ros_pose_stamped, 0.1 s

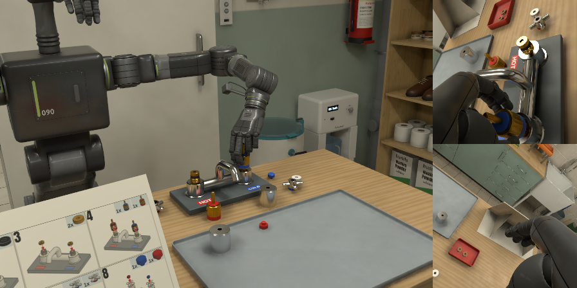R 434 39 1341, 0 0 -100, 100 0 0, 96, tips 15 -12 123, 21 106 124, 4 106 125, -13 107 122, -28 104 102. L 462 408 941, 0 0 -100, -57 82 0, 33, tips 13 -23 124, 23 -71 126, 6 -71 125, -10 -43 56, -22 -41 51. Camera 1453 -177 1402, -84 43 -34, 46 88 -4
right_pose: {position: {x: 0.4338, y: 0.0394, z: 1.3413}, orientation: {x: 0.707, y: 0.707, z: 0.000, w: 0.003}}
right_gripper: {position: 0.0960}
right_thumb: {thumb_x: 0.0149, thumb_y: -0.0120, thumb_z: 0.1231}
right_index: {index_x: 0.0211, index_y: 0.1056, index_z: 0.1242}
right_middle: {middle_x: 0.0039, middle_y: 0.1062, middle_z: 0.1253}
right_ring: {ring_x: -0.0125, ring_y: 0.1067, ring_z: 0.1216}
right_little: {little_x: -0.0282, little_y: 0.1044, little_z: 0.1022}
left_pose: {position: {x: 0.4619, y: 0.4075, z: 0.9411}, orientation: {x: 0.298, y: -0.955, z: -0.002, w: 0.002}}
left_gripper: {position: 0.0333}
left_thumb: {thumb_x: 0.0127, thumb_y: -0.0227, thumb_z: 0.1238}
left_index: {index_x: 0.0233, index_y: -0.0711, index_z: 0.1256}
left_middle: {middle_x: 0.0058, middle_y: -0.0709, middle_z: 0.1252}
left_ring: {ring_x: -0.0104, ring_y: -0.0431, ring_z: 0.0558}
left_little: {little_x: -0.0219, little_y: -0.0414, little_z: 0.0508}

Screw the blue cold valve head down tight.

right_pose: {position: {x: 0.4348, y: 0.0389, z: 1.3409}, orientation: {x: 0.707, y: 0.707, z: 0.000, w: 0.003}}
left_pose: {position: {x: 0.4616, y: 0.4064, z: 0.9419}, orientation: {x: 0.486, y: -0.874, z: -0.001, w: 0.002}}
left_gripper: {position: 0.0393}
left_thumb: {thumb_x: 0.0142, thumb_y: -0.0190, thumb_z: 0.1241}
left_index: {index_x: 0.0233, index_y: -0.0726, index_z: 0.1254}
left_middle: {middle_x: 0.0058, middle_y: -0.0749, middle_z: 0.1252}
left_ring: {ring_x: -0.0104, ring_y: -0.0421, ring_z: 0.0588}
left_little: {little_x: -0.0219, little_y: -0.0404, little_z: 0.0538}
